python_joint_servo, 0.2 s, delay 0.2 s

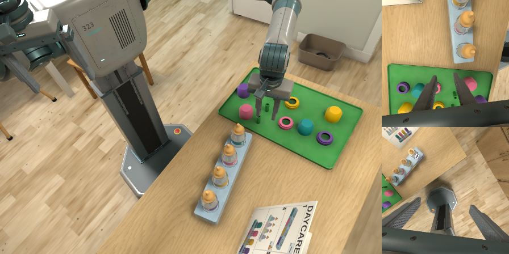R joints 135 49 -84 128 -42 100 -64, 339 -216 545, 0 0 -100, -50 -87 0, 128. L joints 79 47 -83 106 82 -91 -5, 589 258 183, -1 0 -100, -89 -45 1, 42. Torso joints 856. Base. Camera 946 -227 998, -51 26 -82, 63 76 -14
right.servo_j([2.348, 0.854, -1.470, 2.238, -0.736, 1.752, -1.124])
right.gripper.move(0.128)
left.servo_j([1.373, 0.814, -1.448, 1.843, 1.438, -1.583, -0.087])
left.gripper.move(0.042)
torso.move(0.856)
base.move(0.000, 0.000, 0.000)

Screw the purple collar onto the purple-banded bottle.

left.servo_j([1.319, 0.833, -1.431, 1.507, 1.409, -1.508, -0.167])
left.gripper.move(0.055)
